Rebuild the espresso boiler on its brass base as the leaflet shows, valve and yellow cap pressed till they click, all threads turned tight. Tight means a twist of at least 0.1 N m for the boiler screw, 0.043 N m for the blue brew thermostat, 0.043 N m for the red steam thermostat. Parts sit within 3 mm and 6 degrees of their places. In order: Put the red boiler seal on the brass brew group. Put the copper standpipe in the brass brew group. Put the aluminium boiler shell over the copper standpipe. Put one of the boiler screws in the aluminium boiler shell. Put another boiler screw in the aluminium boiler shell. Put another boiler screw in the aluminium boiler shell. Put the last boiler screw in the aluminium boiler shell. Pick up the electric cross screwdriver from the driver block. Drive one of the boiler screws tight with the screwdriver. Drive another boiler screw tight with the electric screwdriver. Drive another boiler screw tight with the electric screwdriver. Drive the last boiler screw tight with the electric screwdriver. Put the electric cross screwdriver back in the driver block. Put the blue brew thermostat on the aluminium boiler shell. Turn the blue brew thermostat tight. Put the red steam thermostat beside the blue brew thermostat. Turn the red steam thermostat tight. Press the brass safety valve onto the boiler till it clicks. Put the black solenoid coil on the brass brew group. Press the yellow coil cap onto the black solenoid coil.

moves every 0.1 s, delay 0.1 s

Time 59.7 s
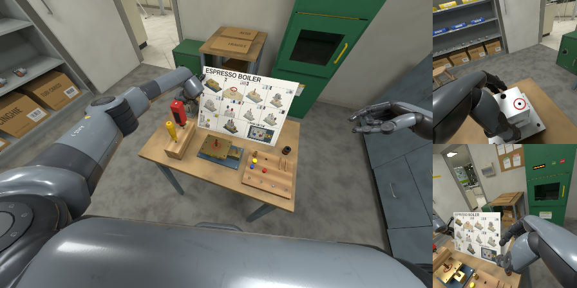C557 R599578316426564518523500597008t517529623i525563625m506544575r487540566e612591209 L460639416515591538593500464080t517501623i528405625m506405624r487459567e434569314 E505556

R500500500
hold
L500501500
hold
Lt500493500i499506500m500505500
hold
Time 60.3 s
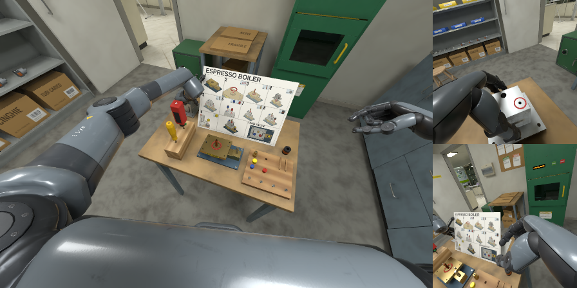C557 R599578316426564518523500597008t517529623i525563625m506544575r487540566e612591209 L460639416515591538593500464080t517501623i528405625m506405624r487460567e434569314 E505556

Li499506500m500505500
Lt500494500i499506500m500505500
Lt500494500i499506500m500505500
Lt500494500i499506500m500505500
Lt500495500i499505500m500505500
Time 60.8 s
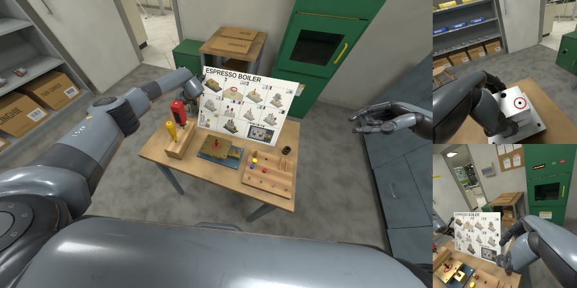C557 R599578316426564518523500597008t517529623i525563625m506544575r487540566e612591209 L460639416515591538593500464060t517491623i527416625m506414624r487460567e434569314 E505556

Lt500501500i499505500m500505500
Lt500501500i500501500m500505500
Lt500499500m500500501
Lt501485499i500506499m500504499r500500498
Lt502473496i499512499m500510498r500500497
Lt503465493i499516498m500515496
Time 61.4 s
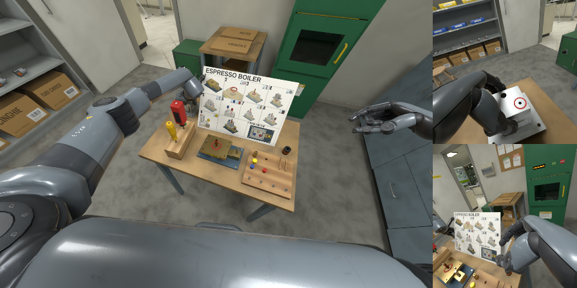C557 R599578316426564518523500597008t517529623i525563625m506544575r487540566e612591209 L460639416515591538593500464055t517489623i527419624m506417625r487459566e434569314 E505556

Lt503467493i499516498r500500497
Lt503466492i499519497m500517496r500500497
hold
Lr500500497
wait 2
L500487500r500499497
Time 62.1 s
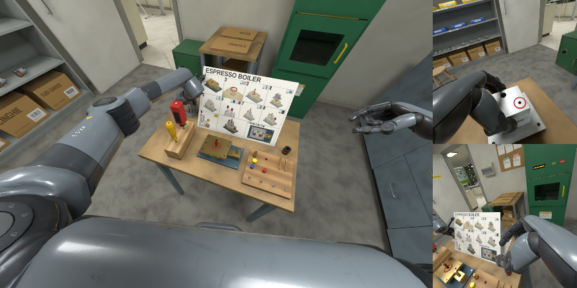C557 R599578316426564518523500597008t517529623i525563625m506544575r487540566e612591209 L460639416515591538593500464052t516487623i527419624m506418624r487459560e434569314 E505556

L500472499
L500456495
L499446488
L498440481r500499499
L498438478
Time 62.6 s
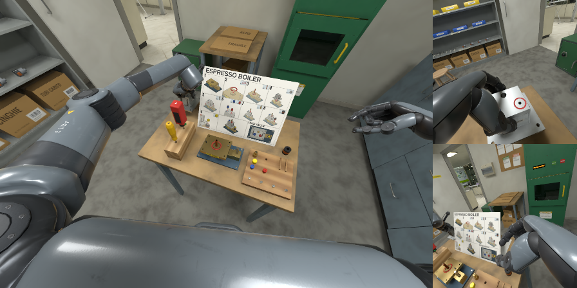C557 R599578316425564517523500597008t517529623i525563625m506544575r487540566e612591209 L460623413515591538593500464052t516487623i527419624m506418624r487458557e426562313 E505556

L498438477
L498439477
L498439476
L499439475500501500500
L501441473500507500500
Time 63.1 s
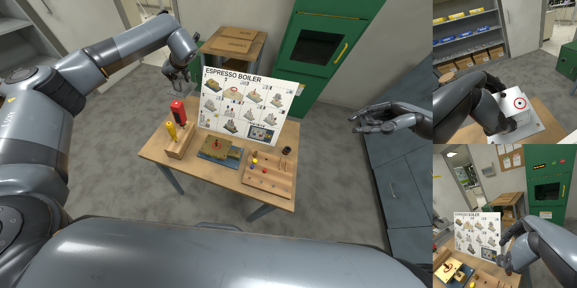C557 R599578316425564517523500597008t517529623i525563625m506544575r487540566e612591209 L459591401515591538593500464052t516487623i527419624m506418624r486457557e412548309 E505556

L505444469499513500500
L515457461499518500500
L526472455500522500500
L535485452500525500500
L538493452499526499500t505466492
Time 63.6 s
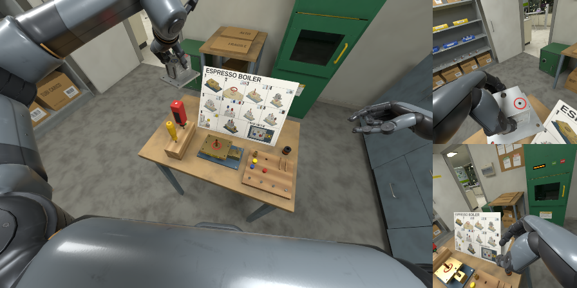C557 R599578316426564518523500597008t517529623i525563625m506544575r487540566e613591209 L466567381524591533581501441052t516487623i527419624m506418624r486457557e401537301 E505556

L539497452499528499500
L539499453500530499500
L540500452500530499500
L539503454499530499500
L535518460499530500500
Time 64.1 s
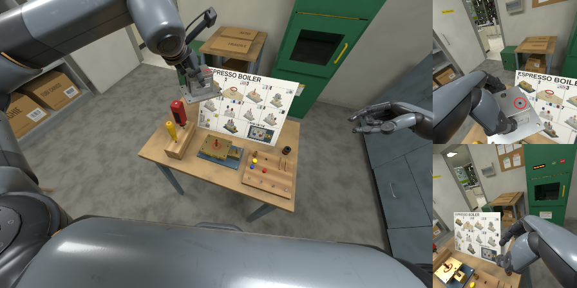C557 R599578316426564517523500597008t517529623i525563625m506544575r487540566e612591209 L487566355537591517540500408052t516487624i527419624m506418624r486457557e395537296 E505556

L527535470500529499500
L516550483500528499500
L505557495499526499500
L500556500499522499500
L499552501500518498500
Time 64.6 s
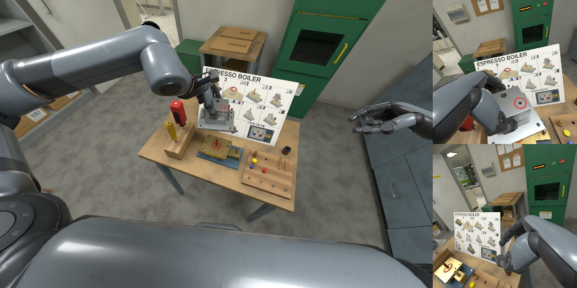C557 R599578316426564518523500597008t517529623i525563625m506544575r487540566e612591209 L499587341539592495488499401052t517487624i527419624m506419624r486457557e391547293 E505556

L500543501500513499500
L500535501500509499500
L500525500500505499500
L499516500
L499508500
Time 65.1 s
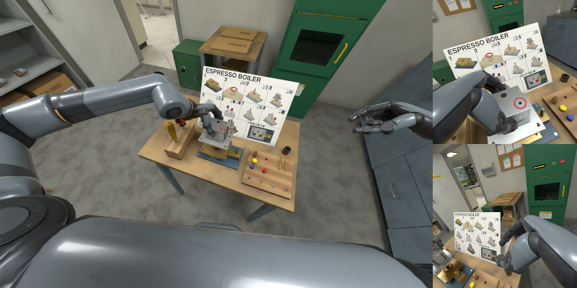C557 R599578316426564518523500597008t517529623i525563625m506544575r487540566e612591209 L499610341538591485465499406052t517487624i527419624m506419624r486457557e389557291 E505556

hold
hold
hold
hold
L499505499
L499512499500499499500
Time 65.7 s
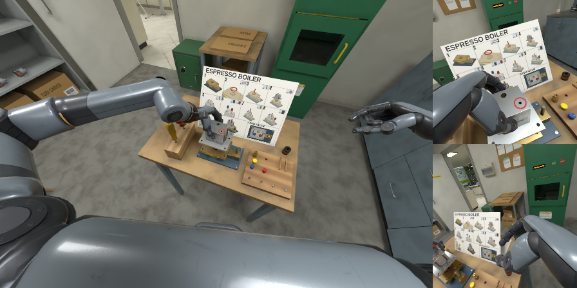C557 R599578316426564518523500597008t517529623i525563625m506544575r487540566e612591209 L499612341538591485466499406052t517487624i527419624m506419624r486457557e390558291 E505556

L499515499
L499515499
L500512499
L500509500
L500504500
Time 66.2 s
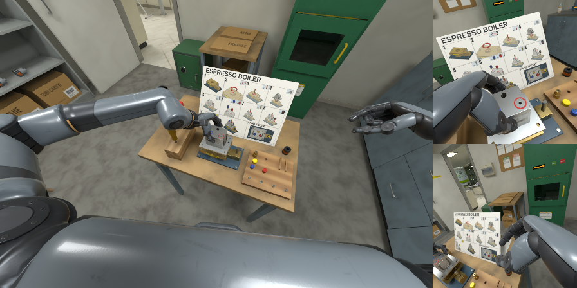C557 R599578316426564518523500597008t517529623i525563625m506544575r487540566e612591209 L499620341539591485466499406052t517487624i527419624m506419624r486457557e390562290 E505556

hold
hold
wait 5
L499499500500499500500
L499501499
L499502499
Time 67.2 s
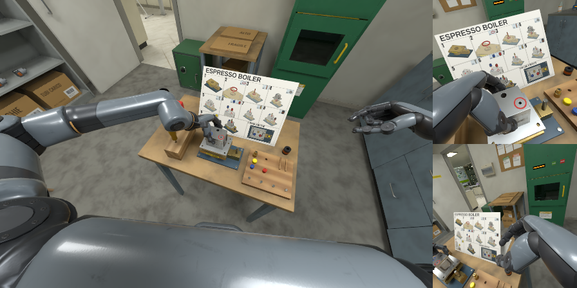C557 R599578316426564518523500597008t517529623i525563625m506544575r487540566e612591209 L499621341539591486467499406052t517487624i527419624m506419624r486457557e390563290 E505556

L500503499
L500504500
L500505500
L499505500
L499504499
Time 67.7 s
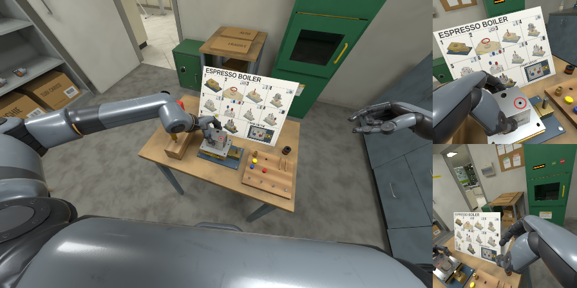C557 R599578316426564518523500597008t517529623i525563625m506544575r487540566e612591209 L499624341539591486467499406052t517487624i527419624m506419624r486457557e390564290 E505556

L500504499
hold
L500500500
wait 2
L500502499t503477496i499512499m500511498
Lt501495500i500503500m500503500
Lt500501500i500499500m500499500
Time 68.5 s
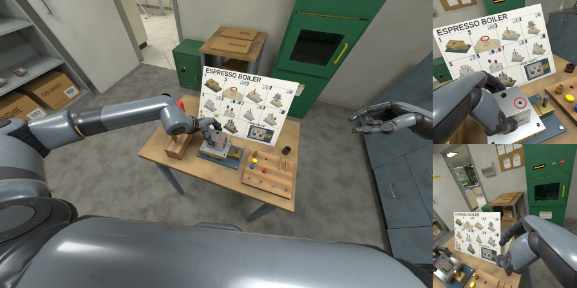C557 R599578316426564518523500597008t517529623i525563625m506544575r487540566e612591209 L499626341539591486467500406053t517488624i527419625m506418624r486457557e391565290 E505556

Lt500501500i500499500m500499500
Lt500501500i500498500m500498500
Lt500502500i500498500m500498500
L500500500t500508500i501494500m500493500r500501502
Lt500507500i501493500m500493500r500503504
Lt500504500i500496500m500496500r500501507
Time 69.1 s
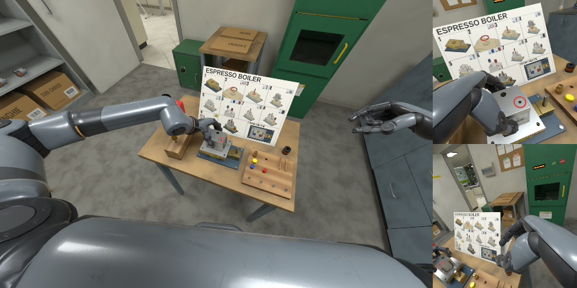C557 R599578316426564518523500597008t517529623i525563625m506544575r487540566e612591209 L499626341539591486467499406061t517492624i527415625m506414625r486458557e391565290 E505556

Li500501500m500501500r500501506
Lt500499500i500502500r500501506
Li500501500r500500507
Lt500499500r500500507
Lr500499506
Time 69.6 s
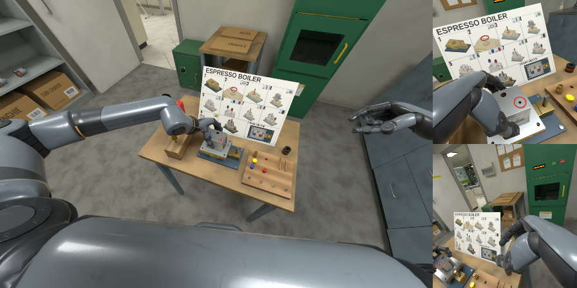C557 R599578316426564518523500597008t517529623i525563625m506544575r487540566e612591209 L499626341539591486467499406067t517496624i527412625m506411625r487460566e391565290 E505556

hold
Lr500500503
Lr500500502
L499493500
L497484501
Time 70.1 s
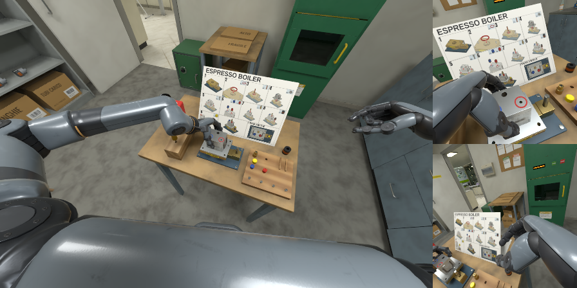C557 R599578316426564518523500597008t517529623i525563625m506544575r487540566e612591209 L498626341539591486467499406067t517495624i527412625m506412625r487460573e391565290 E505556

L495476502r500500496
L495471502r500500494
L496472502
L498476500499500500500r500500497
L499484501
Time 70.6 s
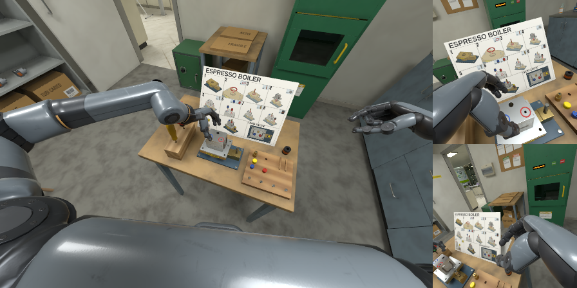C557 R599578316426564518523500597008t517529623i525563625m506544575r487540566e612591209 L496612341539591486467499405067t517495624i527412625m506412625r487460568e388558289 E505556

L500494500
hold
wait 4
L500501501
hold
hold
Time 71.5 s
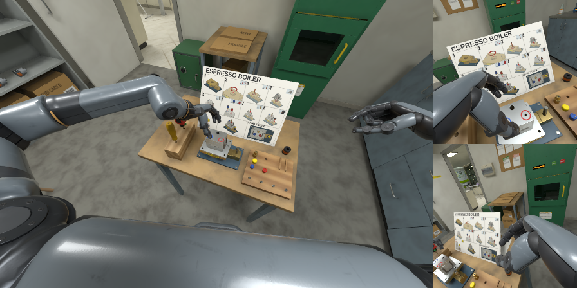C557 R599578316426564518523500597008t517529623i525563625m506544575r487540566e612591209 L496610342539591485467499406067t517495624i527412625m506412625r487460567e388557289 E505556

hold
Lt500501500i500498500m500502500
Lt500505500i501493501m500516494
Lt500512500i501488501m500533479
Lt500515499i501486499m500537462
Lt500513498i501491498m500526461
Lm500512475
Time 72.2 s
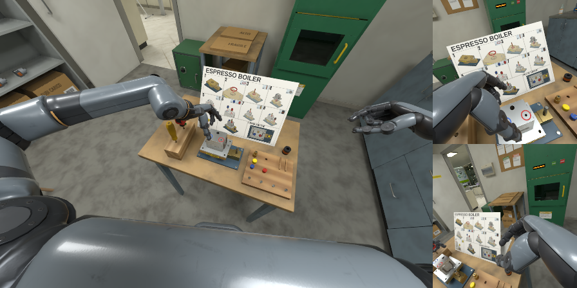C557 R599578316426564518523500597008t517529623i525563625m506544575r487540566e612591209 L496610342539591485467499405068t517506624i529399625m506444604r487460567e388557289 E505556

Li500498499
Lm500502494
hold
hold
hold
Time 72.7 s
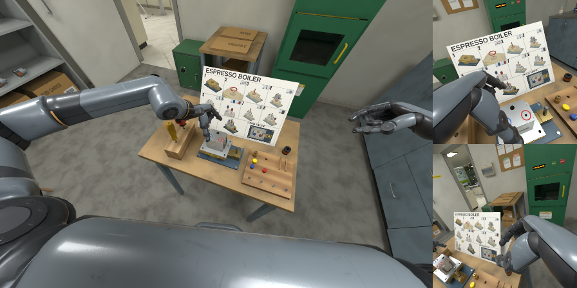C557 R599578316426564518523500597008t517529623i525563625m506544575r487540566e612591209 L496610342539591485467499405069t517513622i529399625m506456576r487460567e388557289 E505556

hold
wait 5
L506500493501501501500t500489502i500502500
L514500486501503503500t500484502i499508500
L521499480502505505500t500483497i499509499
L526499477503506507500t500488494i499507499
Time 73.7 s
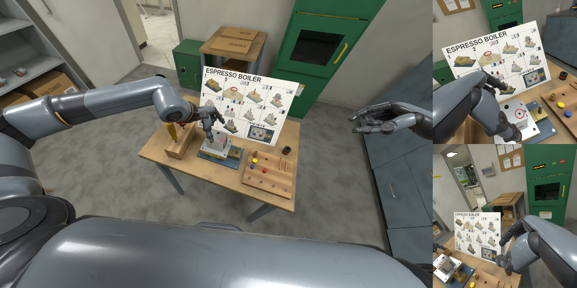C557 R599578316426564518523500597008t517529623i525563625m506544575r487540566e612591209 L500610338536592485465499407054t517501624i528405626m506456575r487460567e390557291 E505556

L531499471504508509500t501489487i500507493
L534499468505510511500t500489487i499511487
L536500465507511512500t500490490i499511485
L536503465507511512500t500490495i499510489
L535511466508512512500t500491499i499510496
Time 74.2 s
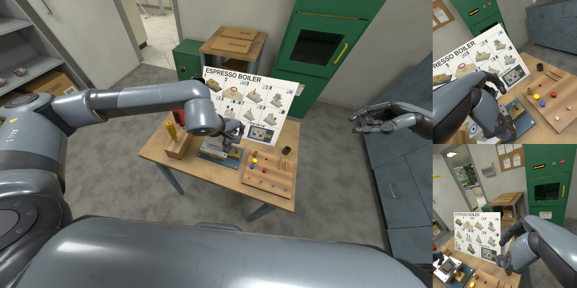C557 R599578316426564518523500597008t517529623i525563625m506544575r487540566e612591209 L517610321516598491449500414027t517483608i527422611m506456575r487460567e404560304 E505556

L533518468508512512500t500495500i499510499
L527526473508511510500t500498500i500505500
L522531479508510509500i499505500
L517531483507508507500i500504500
L512529487505506505500t500499500
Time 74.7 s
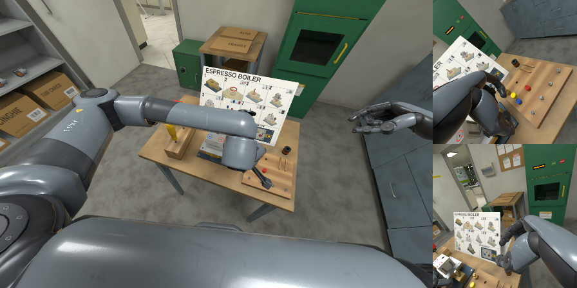C557 R599578316426564518523500597008t517529623i525563625m506544575r487540566e612591209 L532623307495600505433500426015t517476608i526433609m506456575r487460567e430564315 E505556

L508526491504504503500t500497500
L505522495503503502500t500499499i500502499
L502518498501502501500t501495498i500506497m500500497r500500498
L500512500t500500499i500501500m500500499r500501500
L499506500t500496499i500503499m500500499r500500499
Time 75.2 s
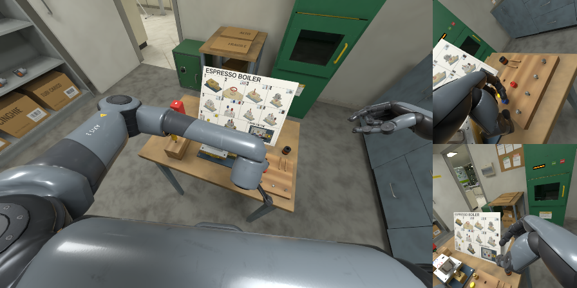C557 R599578316426564518523500597008t517529623i525563625m506544575r487540566e612591209 L535636304490599510428500430009t518473607i525439607m506456574r487460566e439569315 E505556

L499502500t499500501i500496502m500500502r500500501
Lm500500501
Lt500501501
L500501500
L500507501
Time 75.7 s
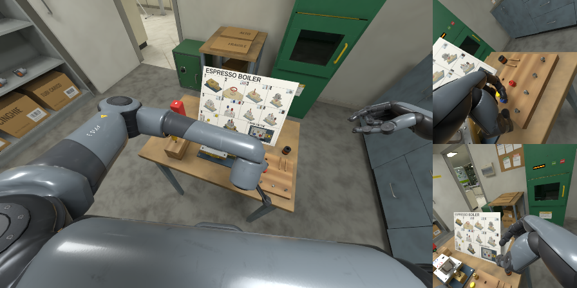C557 R599578316426564518523500597008t517529623i525563625m506544575r487540566e612591209 L535637304491599510428500430010t517472607i526435609m506456575r487460567e439569314 E505556

L499514501
L499518501
L499519502
L499516502
L499512501
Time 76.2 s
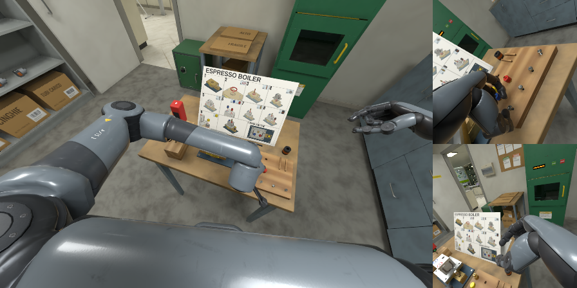C557 R599578316426564518523500597008t517529623i525563625m506544575r487540566e612591209 L534645305491599510428500430010t517472607i526435609m506456575r487460567e440572313 E505556

L499506501
L499502500
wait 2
Lt500497500i500503500
Lt500495500i500505500
Li500505500
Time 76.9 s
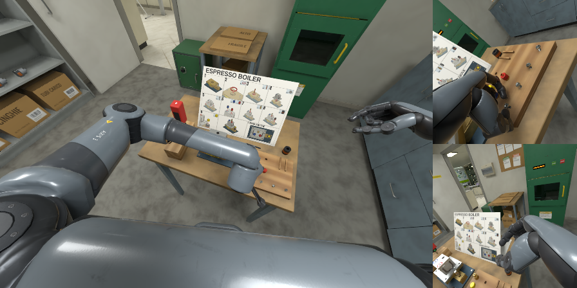C557 R599578316426564518523500597008t517529623i525563625m506544575r487540566e612591209 L534647305491599510428500430008t517471607i525437609m506456575r487460567e439574313 E505556

Li500505500
Li500505500
Lt500499500i500505500
Lt500498500i500505500
Lt500496500i500505500
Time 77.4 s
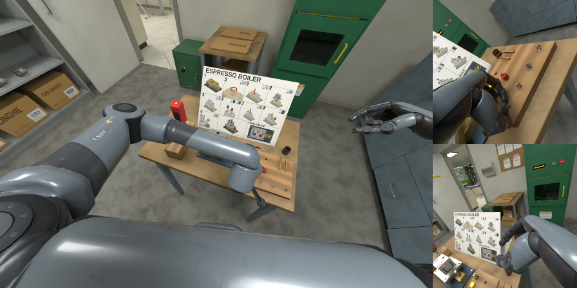C557 R599578316426564518523500597008t517529623i525563625m506544575r487540566e612591209 L534647305491599510428500430000t517467608i525445609m506456575r487460567e439574313 E505556

Lt500500499i500501499
Lt501498498i500503497m500500499r500500499
L500501500500500501500t501497498m500500497r500500497
Lt501495498i500504498
Lt501494498i500505498m500500497r500500497
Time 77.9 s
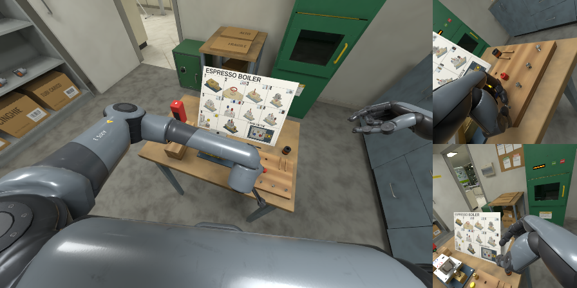C557 R599578316426564518523500597008t517529623i525563625m506544575r487540566e612591209 L534647305490599510428500430000t517467607i525446609m506456573r487460565e440574313 E505556

Lm500500497r500500497
Lt501493498i499506497m500500497r500500497
L499498500m500500497r500500497e498502499
L499488500e496497501
L499475502m500500497r500499497e496490503
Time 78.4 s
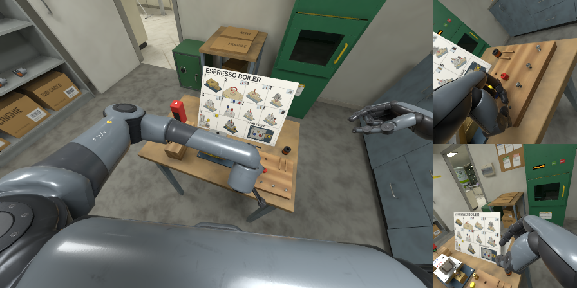C557 R599578316426564518523500597008t517529623i525563625m506544575r487540566e612591209 L534646305490599510428500430000t517466608i525446609m506456568r487460560e439574313 E505556

L495463507500499500500
L490455511t502495498i500504498m500500497r500499498
L485450516t502496498m500499498r500499499
L482448520500499500500t502495497
L478450525i499505497m500499499r500499499
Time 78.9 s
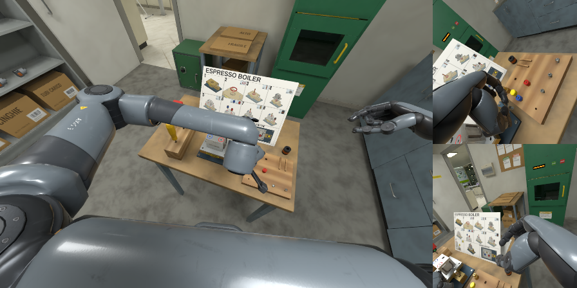C557 R599578316425564518523500597008t517529623i525563625m506544575r487540566e612591209 L529624311490599510429500430000t517466608i525446609m506456565r487458557e433562315 E505556

L474454529499499500500t501494497e465473492
L469466535499499500500t501493497i499506496m500500499e459481487
L464478542500499500500
L461490545500499500500
L460498545500499500500
